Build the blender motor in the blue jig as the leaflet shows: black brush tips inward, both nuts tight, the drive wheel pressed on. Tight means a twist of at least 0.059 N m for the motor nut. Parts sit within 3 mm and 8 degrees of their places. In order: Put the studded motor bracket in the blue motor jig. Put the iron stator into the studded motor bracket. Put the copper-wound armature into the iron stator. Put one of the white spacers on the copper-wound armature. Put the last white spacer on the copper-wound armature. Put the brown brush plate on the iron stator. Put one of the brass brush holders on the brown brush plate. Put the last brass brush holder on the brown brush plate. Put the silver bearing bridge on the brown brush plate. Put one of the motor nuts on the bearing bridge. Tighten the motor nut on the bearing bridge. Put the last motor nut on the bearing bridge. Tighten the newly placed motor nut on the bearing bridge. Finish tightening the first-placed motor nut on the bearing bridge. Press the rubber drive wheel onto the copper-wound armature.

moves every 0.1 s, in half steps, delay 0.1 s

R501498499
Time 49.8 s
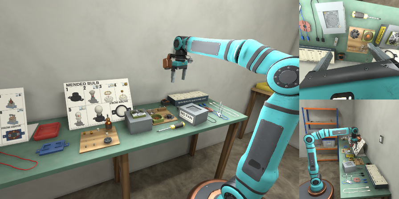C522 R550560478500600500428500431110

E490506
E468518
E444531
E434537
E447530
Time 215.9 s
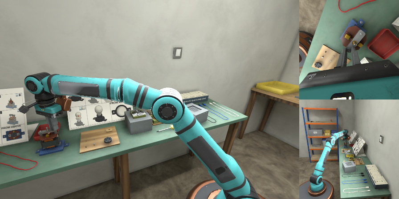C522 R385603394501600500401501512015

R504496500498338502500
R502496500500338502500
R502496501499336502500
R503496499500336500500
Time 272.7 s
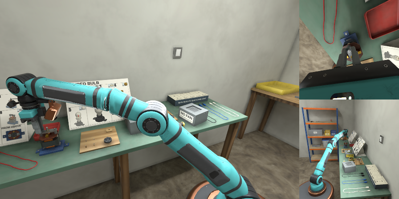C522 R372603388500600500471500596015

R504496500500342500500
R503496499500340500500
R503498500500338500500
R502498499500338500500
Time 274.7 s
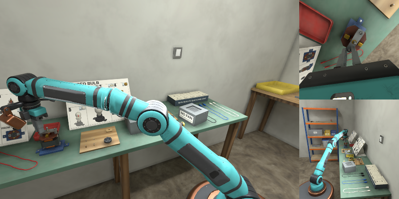C522 R372603388500600500595500470015

R502498500500338500492
R504496500500366500500
R502496498500412500500
R503496499500482500500
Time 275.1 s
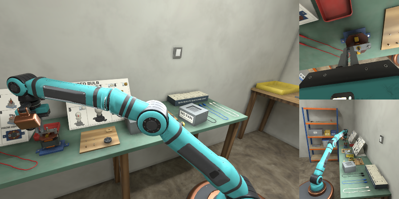C522 R372603389500600500586500551008

R503496499500556500500
R503496499500612500500
R503496499500644500500
R503496499500656500500
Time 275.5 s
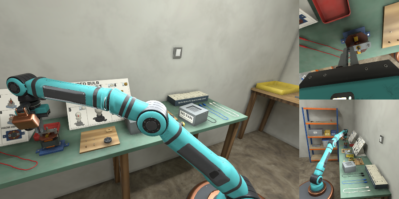C522 R372603389500600500597500525008

R502496500500660500500
R502496500500662502500
R502496500500662502500
R502496499501662502500
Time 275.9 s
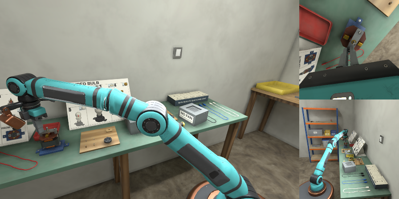C522 R372603389500600500585500447008

R502496499500662500500
R503496500499662502500
R503496499499662502500
R502496501499664502500
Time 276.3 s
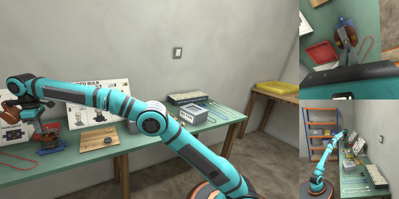C522 R372603389500600500508500400008

R502496500500664500500
R502496500500664500500
R502496499500662500500
R502496499500662500500
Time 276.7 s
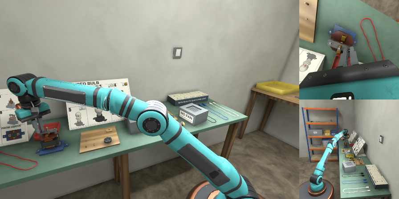C522 R372603389500600499439500420008

R503496500500662500500
R503496500500662500500
R502496501500662500500
R502496500500662500500
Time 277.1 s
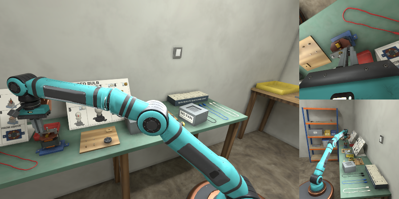C522 R372603389500600499400500501008

R502496500500664500500
R502496500500664500500
R502496499500664500500
R503496500500662500500
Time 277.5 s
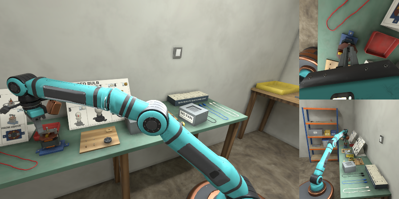C522 R372603389500600500426500567008

R503496500499642499500
R503496499498598499500
hold
hold
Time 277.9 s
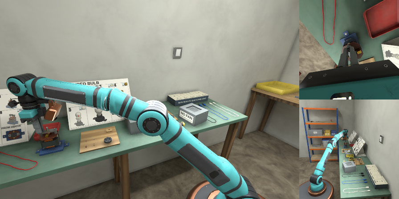C522 R372603389500600500488500599008

hold
hold
hold
R502496500500500500507
hold
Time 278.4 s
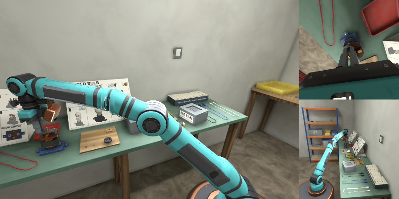C522 R372603389500600500491500600008

hold
hold
R504496500500480502500
R504496500500436502500
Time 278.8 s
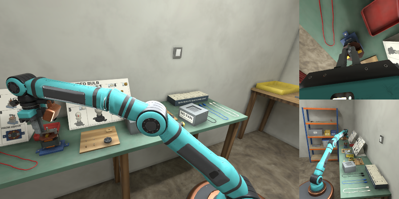C522 R372603388500600500491500600015

R504496500500392502500
R504496501500360500500
R503496499502346501500
R503496499502340501500
